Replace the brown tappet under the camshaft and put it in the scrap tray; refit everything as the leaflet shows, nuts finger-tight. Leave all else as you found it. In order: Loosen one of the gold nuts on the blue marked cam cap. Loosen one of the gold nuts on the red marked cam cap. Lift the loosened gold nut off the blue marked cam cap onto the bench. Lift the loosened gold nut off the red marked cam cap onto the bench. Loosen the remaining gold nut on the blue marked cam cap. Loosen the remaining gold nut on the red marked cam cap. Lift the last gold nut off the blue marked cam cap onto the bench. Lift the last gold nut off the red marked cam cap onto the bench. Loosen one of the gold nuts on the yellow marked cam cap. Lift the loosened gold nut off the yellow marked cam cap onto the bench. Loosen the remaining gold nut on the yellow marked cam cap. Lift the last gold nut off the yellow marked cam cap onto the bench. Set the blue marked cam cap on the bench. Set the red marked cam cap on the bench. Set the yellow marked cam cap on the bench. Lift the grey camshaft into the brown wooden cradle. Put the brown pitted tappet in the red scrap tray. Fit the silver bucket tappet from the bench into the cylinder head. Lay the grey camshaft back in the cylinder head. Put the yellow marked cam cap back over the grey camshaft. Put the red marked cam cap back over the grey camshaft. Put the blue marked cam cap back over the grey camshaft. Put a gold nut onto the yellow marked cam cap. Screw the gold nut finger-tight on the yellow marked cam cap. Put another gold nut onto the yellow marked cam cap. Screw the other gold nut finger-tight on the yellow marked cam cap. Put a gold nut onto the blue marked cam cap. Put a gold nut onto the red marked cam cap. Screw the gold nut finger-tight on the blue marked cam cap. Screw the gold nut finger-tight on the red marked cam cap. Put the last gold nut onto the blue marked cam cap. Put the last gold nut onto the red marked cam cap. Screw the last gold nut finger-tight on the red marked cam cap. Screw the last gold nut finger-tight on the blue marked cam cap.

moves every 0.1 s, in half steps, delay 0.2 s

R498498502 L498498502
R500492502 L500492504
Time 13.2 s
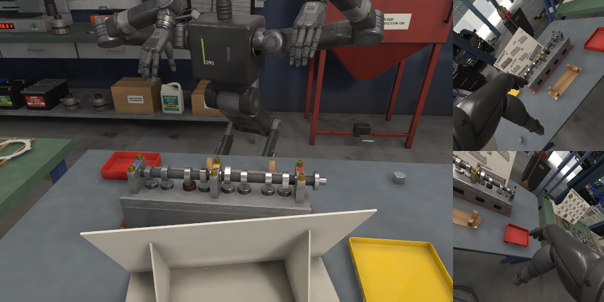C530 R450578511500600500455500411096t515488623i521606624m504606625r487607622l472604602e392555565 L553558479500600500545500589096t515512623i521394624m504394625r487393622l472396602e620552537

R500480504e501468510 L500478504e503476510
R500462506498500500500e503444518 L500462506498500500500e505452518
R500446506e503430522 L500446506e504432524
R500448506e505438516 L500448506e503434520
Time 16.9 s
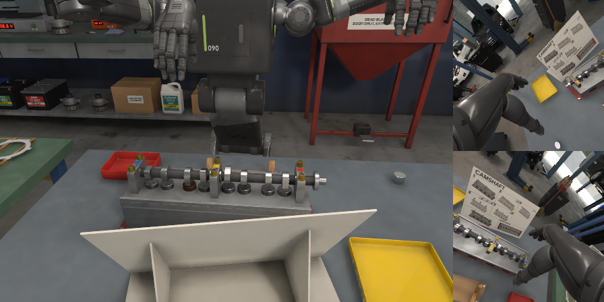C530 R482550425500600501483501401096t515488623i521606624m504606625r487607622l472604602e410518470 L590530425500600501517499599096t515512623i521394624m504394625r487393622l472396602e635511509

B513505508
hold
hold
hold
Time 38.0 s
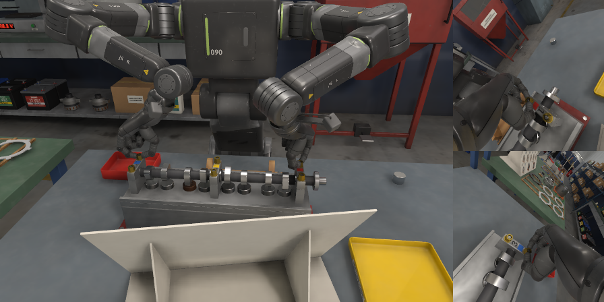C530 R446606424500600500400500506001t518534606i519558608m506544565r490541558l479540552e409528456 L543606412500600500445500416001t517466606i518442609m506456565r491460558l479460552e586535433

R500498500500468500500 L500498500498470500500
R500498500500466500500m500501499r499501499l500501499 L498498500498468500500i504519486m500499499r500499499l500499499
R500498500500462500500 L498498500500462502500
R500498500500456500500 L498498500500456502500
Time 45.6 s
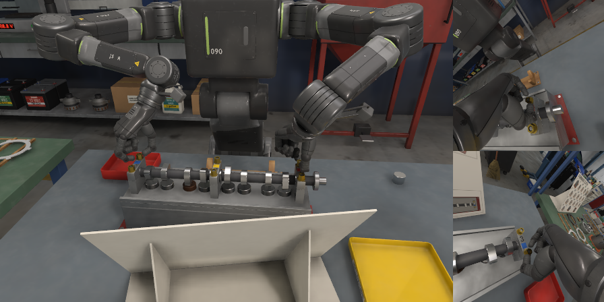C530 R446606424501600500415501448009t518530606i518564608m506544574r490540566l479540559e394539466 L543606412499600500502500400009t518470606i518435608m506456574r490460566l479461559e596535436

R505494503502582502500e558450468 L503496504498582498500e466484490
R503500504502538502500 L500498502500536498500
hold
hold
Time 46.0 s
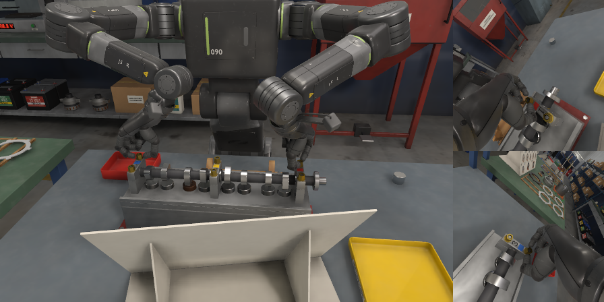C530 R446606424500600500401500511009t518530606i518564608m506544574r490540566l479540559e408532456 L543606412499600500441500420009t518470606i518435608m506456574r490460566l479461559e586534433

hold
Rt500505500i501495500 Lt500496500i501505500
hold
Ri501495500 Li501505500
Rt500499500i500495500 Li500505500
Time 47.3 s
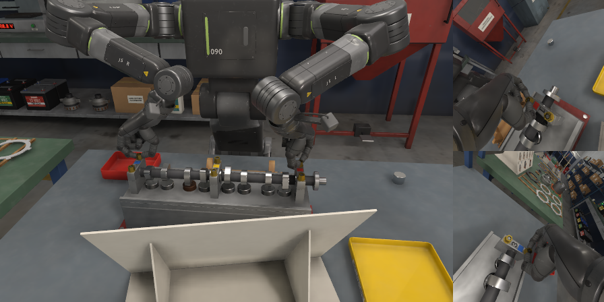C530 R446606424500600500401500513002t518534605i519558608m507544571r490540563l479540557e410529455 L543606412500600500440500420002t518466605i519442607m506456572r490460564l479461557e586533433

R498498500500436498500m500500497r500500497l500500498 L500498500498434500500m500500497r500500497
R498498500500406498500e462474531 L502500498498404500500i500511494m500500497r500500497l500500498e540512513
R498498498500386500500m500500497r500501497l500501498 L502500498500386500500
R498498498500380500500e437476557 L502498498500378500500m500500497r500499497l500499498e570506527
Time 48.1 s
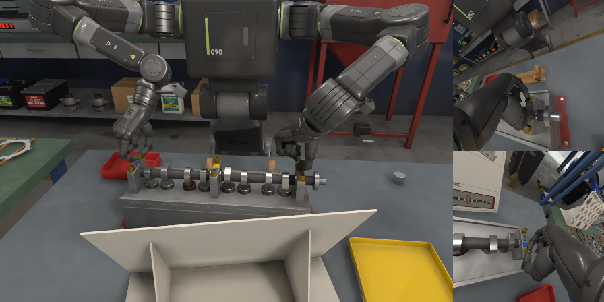C530 R446606424500600501446501416002t518534606i519557608m507544564r490541558l479541552e395523468 L543606412500600500545500411002t518466606i520442608m507456565r491460557l479460552e600536438

R502498500500390498500e452492577 L504498499498388500500e577486562
R502498502498408498500r500501499 L504498499500406500500r500498499l500499499
R502498502500420498500e497466523 L504498499500420502500
R505498503500428500500 L504498501500428502500
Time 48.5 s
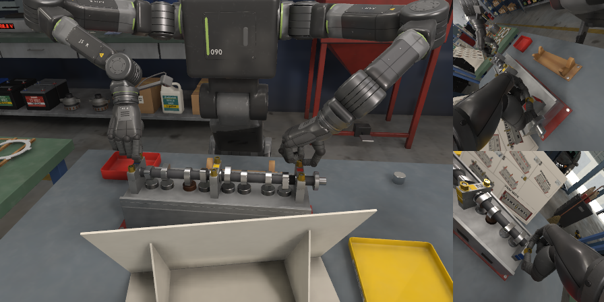C530 R446606423500600501512501401002t518534606i519558608m507545563r490542557l478542551e381525485 L543606411501600499592499461002t518466606i520442608m507455563r490459557l479459551e616535450

R502498502500440500500 L502498502498438500500e522476529
R502498502500450500500e518466487 L502498502498448500500
R502498500500458500500e501504496 L502498502500454500500
R502498500500458500500 L502500502500456500500
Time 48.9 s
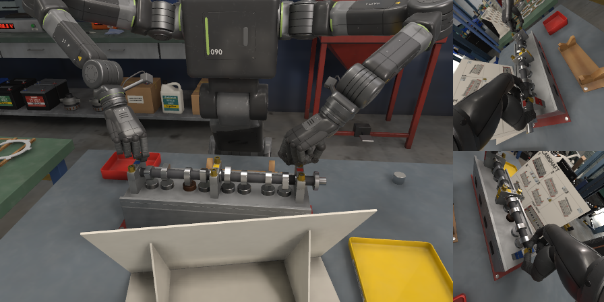C530 R446606423500600500562500422002t518534606i519558608m507545563r490542556l478542551e382517487 L544606411501600500599499514002t518466606i520442608m507455563r490457556l478458551e623532457

R502498502500458500500e477562509 L502500502500458500500
R502498502500454500500 L502500502500456500500
R502498502500450500500 L503500504502452500500e505496507
R502498502500446500500 L503500504502446500500e514522510
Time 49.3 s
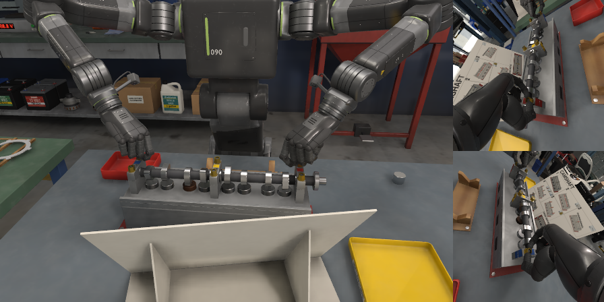C530 R446606423500600500582500442002t518534606i519558608m507545563r490542556l478542551e381522487 L544606411500600500590500543002t518466606i520442608m507455563r490457556l478458551e625527460

R502498502500442500500 L503500504500442500500e511540507
R502498502500438500500 L503500504500438498500e510546503
R503498504500424500500 L503500504500424498500
R503498504500408500500 L503500504500408500500
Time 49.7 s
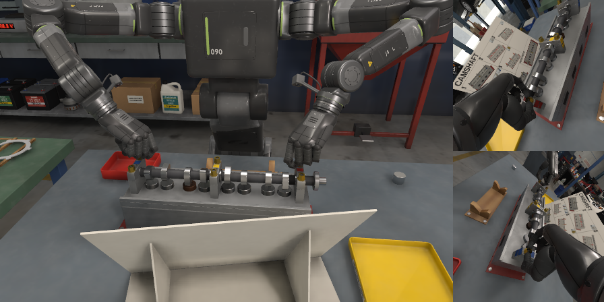C530 R447606423500600500597500477002t518534606i519558608m507545563r490542556l478542551e380530485 L544606411500600500569500572002t518466606i520442608m507455563r490457556l478458551e627529462

R503498504500394500500e551518428 L503500504500392500500e461530451
R503498504500386500500 L503500504500384500500
R503498506500380500500e572504421 L501500504500378498500e416520417
R501498506500378500500 L501498504500378498500
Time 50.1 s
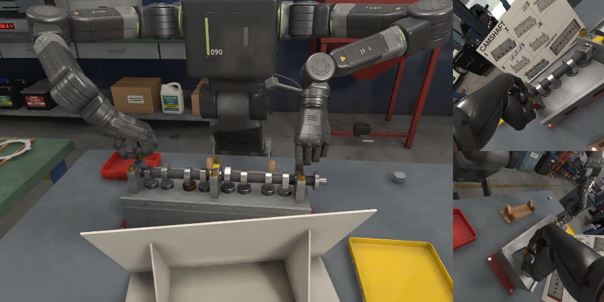C530 R447606423500600500592500539002t518534606i519558608m507545563r490542556l478542551e387535474 L545606411500600500512500599002t518466606i520442608m507455563r490457556l478458551e624536457

R501498506500378502500e574494437 L501498504502378498500e397518427
R501498506498378502500 L499500504502378498500e399500437
R499498506498378502500 L499500504502376498500e400466447
R499498504500378502500 L499500504502378498500e405440458
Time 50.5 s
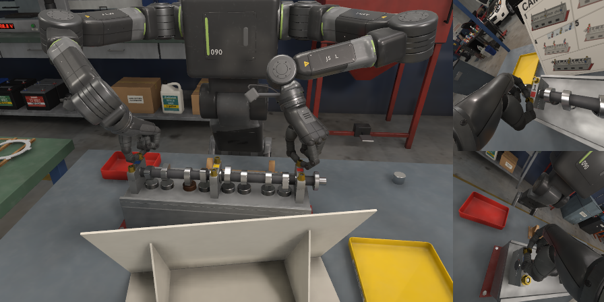C530 R447606424501600500533500594002t518534606i519557608m507545563r490542556l478542551e401536460 L545606412499600500435499576002t518466606i520443608m507455563r490457556l478458551e607540442

R499498504500408502500 L499498504502406498500e430448477
R498498502500450502500 L498498502502448500500
hold
R500498502
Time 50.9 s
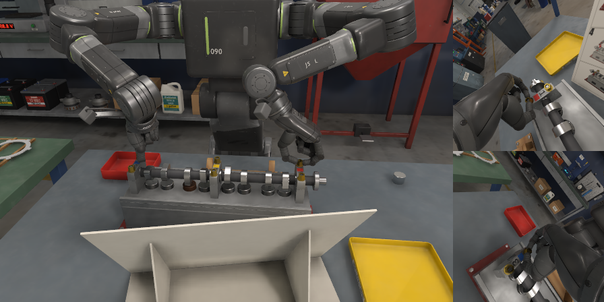C530 R447606424501600501464500593002t518534606i519557608m507545563r490542556l478542551e411534454 L544606412500600499401500515002t518466606i520442608m507455563r490457556l478458551e590531434

hold
R500498502498502500500t500507497i501492496 Lt502493497i501508496
R500498502498504500500t500502499i500498499 L500498502502504500500t500498499i500502499
R500498502500510500500t500499500i500501500 L500498502502512500500t500501500i500499500
R500498500500530500500t500498500i500502500 L502500502502530500500t500502500
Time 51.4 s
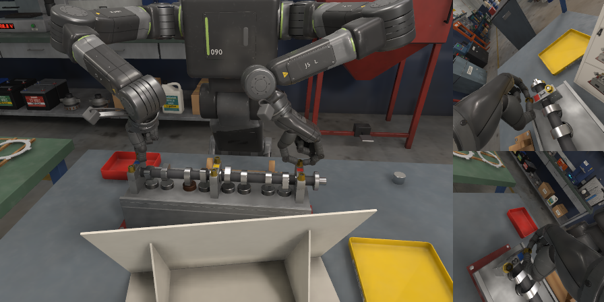C530 R447606424500600500461500592002t518534606i519557608m507545563r490542556l478542551e411533454 L544606412500600500401500512002t518466606i520442608m507455563r490457556l478458551e589531434

R500498500500554500500t500497500i500502500 L502500500502552500500t500503500i500498499e521486509
R502498500498584500500t500497500i500502499e470506518 L502498502502584500500t500503501i500497500
R502498500498606500500t500497500i500504500 L502498502500608500500t500504501i500496500e561470530
R500498500500620500500t500499500 L502498502500620500500t500503500
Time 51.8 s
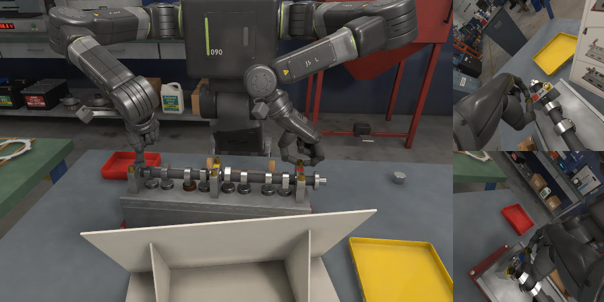C530 R447606424500600500474500597005t518532606i518559608m507545563r490542556l478542551e409535455 L544606412500600500403500525004t518468606i520441608m507455563r490457556l478458551e591530435

R500496500500622498500i500503500m500500501e432508552 L502496500500620500500e586482553
R498498498500622498500m500499505r500498503l500499501 L500498500500622500500t500499499i499498500m500501504r500502502l500501501
R498498498500620498500i499501500m500498507r500498506l501498505e427496571 L500498500500620502500t500498500m500500506r500502506l500502505e608518578
R498498500500618498500m500498508r500499505l500498504 L500498500500616502500m500500506r500500505l500502504
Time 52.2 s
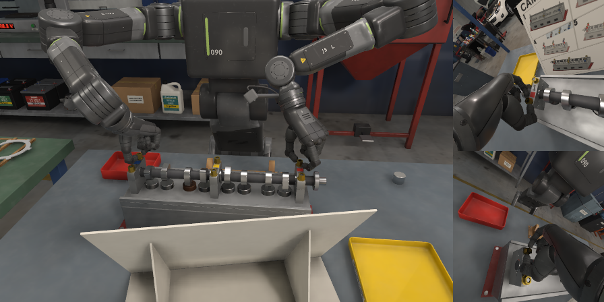C530 R447606423499600500554500584010t518530606i518563608m507545563r490542556l478542551e399536462 L545606411501600501453500588011t518472606i520437608m507455563r490457556l478458551e604525442

R498496500498612500500m500500506r500500503l501498504 L500498500500612502500i499500500m500500506r500501504l501501506
R498498500498596500500r500500502l500499505 L500498500498598502500i499500500m500501505r500500502
R498498500498580498500m500501502r500500502e465480555 L500496498498580502500m500501504r500500502l501500504e522482531
R498498500498570498500t499500500r500500502l500501503 L500498498500570502500r500500502l500500502
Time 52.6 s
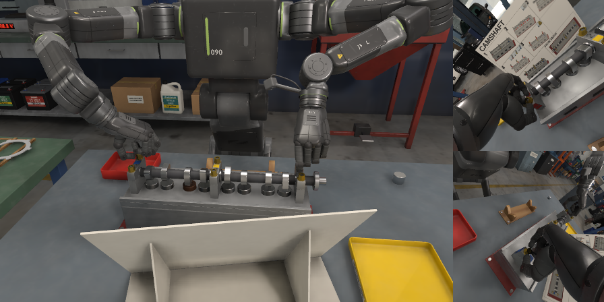C530 R447606423499600501596500529009t518530606i518564608m507543571r490541561l478540555e385535476 L545606411501600501522499598010t518470606i519436608m506456569r490459561l478460555e622527457

R496498503500566498500r500500502 L498496498500566502500r500500502
R498498502500560500500r500500502l501500501 L498498498500560502500m500500501r500500502l500500501
R498498502500556500500r500500502e497462519 L499496496500554500500r500500502e499508496
R500498502498554500500m500500501 L500498498500552500500e510540499
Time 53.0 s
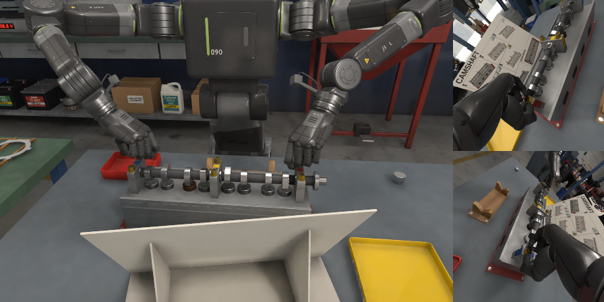C530 R447606423500600500595500469009t517530606i517564608m507544573r490541564l478539559e380531485 L544606411501600500574499567009t518470606i518436608m507457574r490459564l479461559e624523460

R500498502500552500500e505458507 L500500502500554500500r500501501e514556498
R501498504500552500500e503478506 L501498504500554502500
R501498504500552500500e495506509 L498498502500554502500
R499498504500554500500e486530514 L498498502500554500500
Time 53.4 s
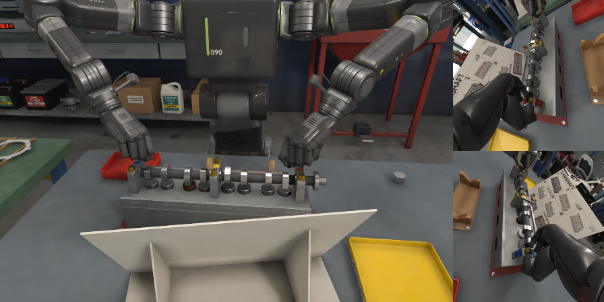C530 R446606423500600500577500437009t517530606i517564608m507544574r490541566l479539560e380523488 L544606411501600500593499537009t518470606i518436608m507457574r490459566l479461560e625527460

R496498503500556500500e487546510 L496498503498556500500
R496498501500562500500e492554501 L496498503498562500500
R498500502500580500500e498558486 L498500502500580500500
R498498502498600500500 L498498502500598500500
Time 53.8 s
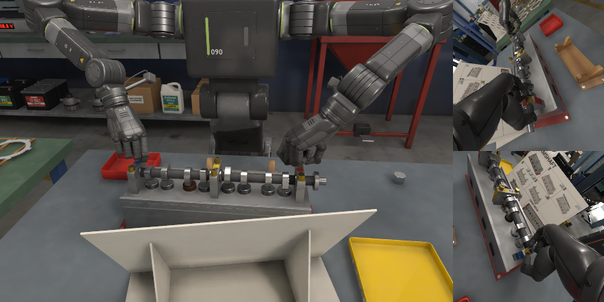C530 R446606423500600501550501413009t517530606i517564608m507544574r490541566l479539560e378527490 L544606411500600500600500500009t518470606i518436608m507457574r490460566l479461560e623533456

R500498502498614500500 L499498504500612500500e427516437
R500496502498620500500 L499498504500620500500
R503498504500622502500e571506397 L498498502500622500500e409500440
R501500504502622502500 L501500504500624498500
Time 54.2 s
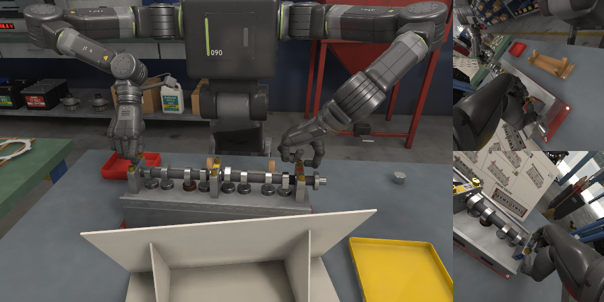C530 R446606424501600500489500401009t517530606i517564608m507544574r490541566l479539560e380536484 L543606411500600499581500442009t518470606i518436608m507457574r490460566l479461560e613537447

R503498506502622502500e583510412 L501498504500622498500e415494457
R503498508502622502500e584486422 L501498506500622498500
R505498507502622502500 L503498506498622498500
R505496505502616502500e579436447 L505498503498616498500e453484484
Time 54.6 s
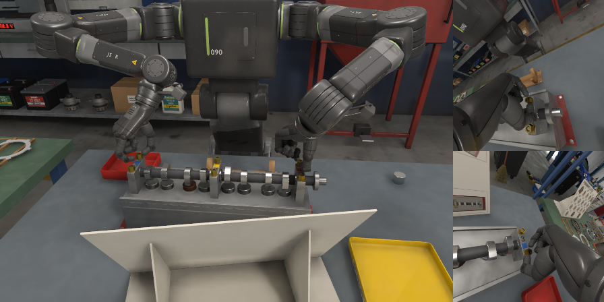C530 R446606424501600500419501441009t517530606i517564608m507544574r490541566l479539560e394539466 L543606412498600500511500401009t518470606i518436608m507457574r490460566l479461560e596537436

R503498504502576502500e562434465 L502498502497576496500
R500492500500534502500 L502496502497532496500
hold
hold
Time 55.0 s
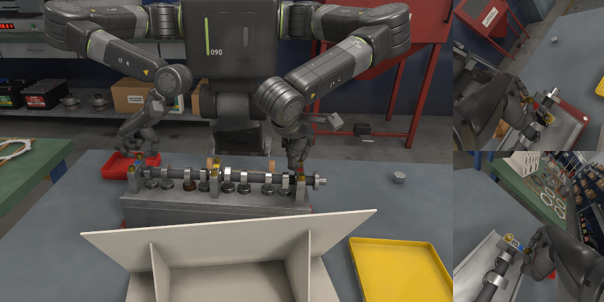C530 R446606424500600499400500509009t517530606i517564608m507544574r490541566l479539560e408530456 L543606412499600501442500418009t518470606i518436608m507457574r490460566l479461560e587534433

L500498500500500500500
hold
hold
hold
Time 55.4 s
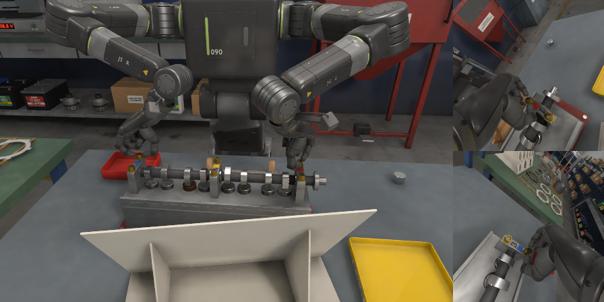C530 R446606424500600500401500513009t517530606i517564608m507544574r490541566l479539560e409529455 L544606412500600500440500420009t518470606i518436608m507457574r490460566l479461560e586534433

Rt501505500i501494500 Lt500495500i501505500
hold
Rt500504500 Li501505500
Rt499500500i501494499 Lt500502500i500505500
Rt500499499i500498499l500500499 Li500505500
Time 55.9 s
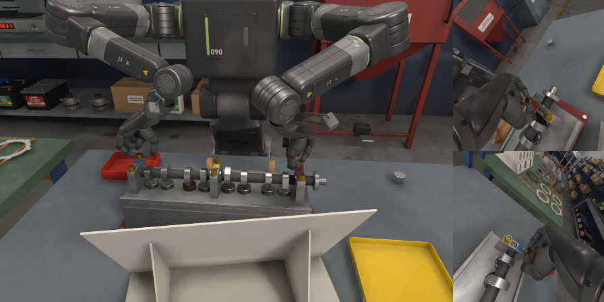C530 R446606424500600500401500512004t518533606i518560608m507544574r490541566l479539560e409529455 L544606412500600500440500420004t518467607i518439608m507457574r490460566l479461560e586534433

Rt501503497i501494496m500500498r500500498l500500498 Lt500500499i500502499
Rt501508495i501491494m500500497r500500497l501500497 Lt501495497i501505496m500500498r500500498l500500498
Rt501510495i502491494 Lt501490495i502508494m500500497r500500497
R500498500500486500500t501510496i502489495m500500497r500500497l501501497 L498498500500486500500t501490495i502509494l501500497
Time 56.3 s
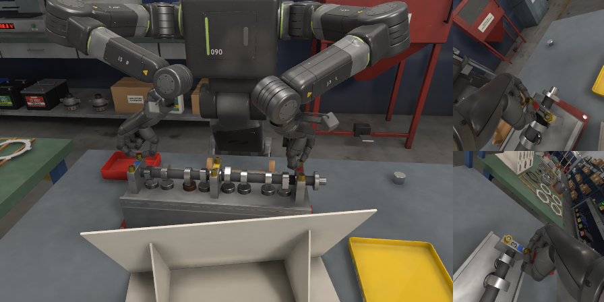C530 R446606424500600500401500512004t518532606i518558608m507544574r490541566l479539560e409529455 L544606412500600501440500420004t518469607i518442609m507457574r490460566l479461560e586534433

R498498500500462500500m500500497r500500497 L498498500500462500500t501490496i502511494m500500497r500500497
R498498500500432500500m500500497l500500497 L498498500498432500500m500500497r500500497l501499498e523510507
R498498498500404500500i502489494m500500497r500500497l500500498e462476531 L498498500498404500500m500500497l500500498e538510513
R498498498498386500500 L498498498500386500500m500500497r500500497l500500498
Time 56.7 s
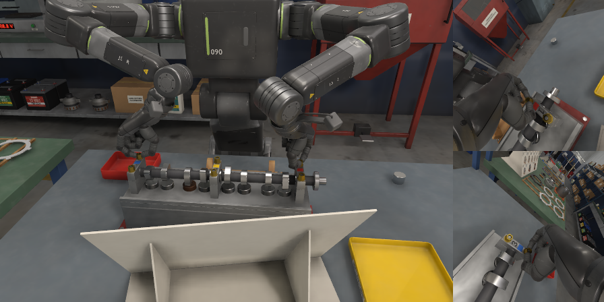C530 R446606424500600500400500502002t518534606i518557608m507544570r490540561l479540556e408528456 L544606412500600500449500414002t518466606i519442608m507457571r490460563l479461557e587535433

R498498498498378500500m500500497r500501497l500501498e434476562 L500498498500378500500e569504533
R500500498500378500500 L500498498500378500500t500490495m500500497r500500497l500499498
R500500498500378500500m500500497l500501498e414510591 L500498498500378500500e588496551
R502500498500380500500 L502498498498378502500m500500497r499499498l500499498
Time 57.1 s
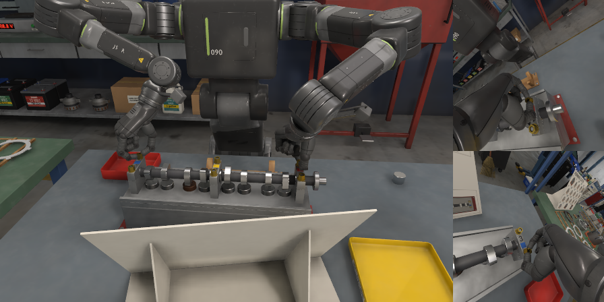C530 R446606424500600500424500435002t518534606i518557608m507544567r490541559l479540554e398524465 L543606412500600500519500402002t518466606i518442608m507457567r491460560l479460554e597537437

R502500500500382500500m500501498r499501499l500501499 L502498498498382502500e588490565
R502500500500390500500 L504498497500392502500
R502500502500408498500 L504498497500410502500m500499499r500499499l500499499
R502500502500422498500m500500499r500501499l500501499 L502498500500424500500
